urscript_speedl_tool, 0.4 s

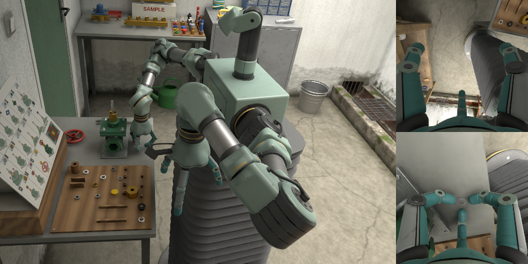R -169 975 1244, 0 100 0, 74 0 -68, 27, tips 0 -22 132, 19 10 132, -18 11 132. L 25 601 627, 0 100 0, -73 0 68, 142, tips 0 82 147, 71 -41 147, -71 -41 147. Base. Camera 967, 5 57 82, 100 -9 0

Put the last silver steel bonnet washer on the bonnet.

speedl(in_tool([0.001, 0.000, 0.002, 0.00, 0.00, 0.00]), a=5) # right
rq_move(222) # right
set_thumb([0.000, 0.011, 0.000]) # right
set_index([-0.009, -0.005, 0.000]) # right
set_middle([0.009, -0.005, 0.001]) # right
speedl(in_tool([0.000, 0.000, 0.000, 0.00, 0.00, 0.00]), a=5) # left
rq_move(0) # left
set_thumb([0.000, 0.000, 0.000]) # left
set_index([0.000, 0.000, 0.000]) # left
set_middle([0.000, 0.000, 0.000]) # left
set_base([0.000, 0.000, 0.000])
